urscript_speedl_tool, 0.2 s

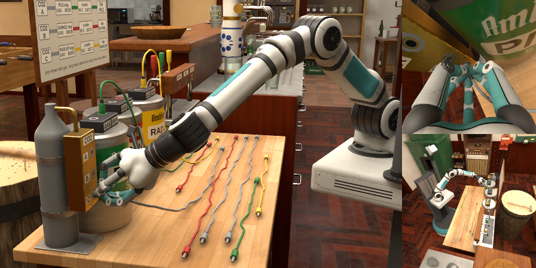R -219 417 994, -77 61 17, 59 79 -18, 9, tips 0 -11 142, 11 -3 142, 10 10 144, -9 10 143, -11 -3 143. Base. Camera 547, 0 27 96, 100 0 0

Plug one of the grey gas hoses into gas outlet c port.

speedl(in_tool([-0.001, -0.012, 0.000, -0.17, 0.02, -0.01]), a=5)
rq_move(255)
set_thumb([0.000, 0.000, 0.000])
set_index([0.000, 0.000, 0.000])
set_middle([0.000, 0.000, 0.000])
set_ring([0.000, 0.000, 0.000])
set_little([0.000, 0.000, 0.000])
set_base([0.000, 0.000, 0.00])
